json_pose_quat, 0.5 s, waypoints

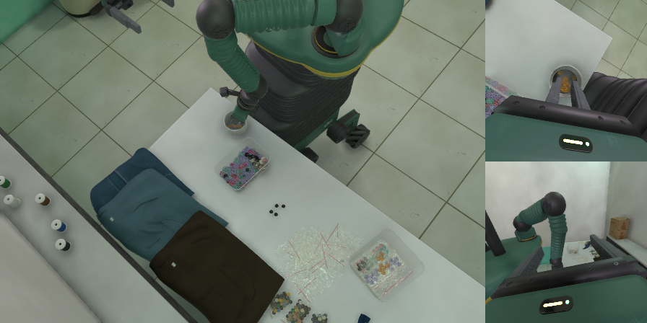R 402 -137 525, -16 98 -7, 98 17 11, 110. L 314 19 65, 15 -31 -94, -90 -43 0, 23. Camera 675 660 1367, -19 -35 -92, -76 65 -9
{"right": {"position": [0.402, -0.137, 0.525], "rotation": [0.495, -0.440, -0.584, -0.470], "gripper": 0.110}, "left": {"position": [0.314, 0.019, 0.065], "rotation": [0.092, 0.832, -0.526, 0.148], "gripper": 0.023}}

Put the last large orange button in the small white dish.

{"right": {"rotation": [0.494, -0.440, -0.584, -0.470]}, "left": {"position": [0.319, 0.012, 0.037], "rotation": [0.092, 0.832, -0.526, 0.149], "gripper": 0.015}}
